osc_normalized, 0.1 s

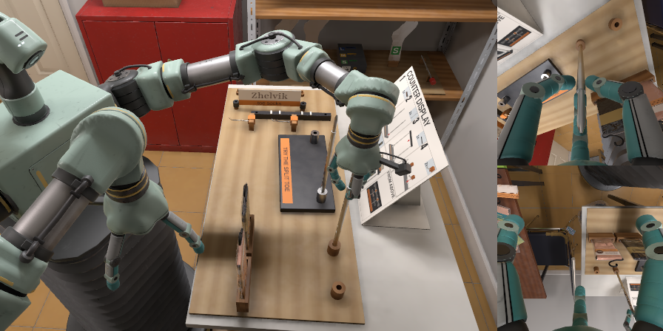R 379 -57 1171, 0 0 -100, 0 100 0, 142, tips 0 -82 147, 71 41 147, -71 41 147. L 588 321 1072, 0 0 -100, 50 -87 0, 16, tips 0 16 146, 14 -8 147, -14 -8 147. Base. Camera 717 -245 1730, -39 56 -73, 83 56 -2

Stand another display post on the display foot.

[0.000, 0.000, 0.000, 0.000, 0.000, 0.000, -1.00, 0.000, 0.000, 0.000, 0.000, 0.000, 0.000, 0.000, 0.000, 0.000, 0.000, 0.000, 0.000, 0.000, 0.000, 0.000, 0.88, 0.000, -0.014, 0.000, -0.007, 0.004, 0.000, 0.007, 0.003, 0.000, 0.000, 0.000, 0.000]
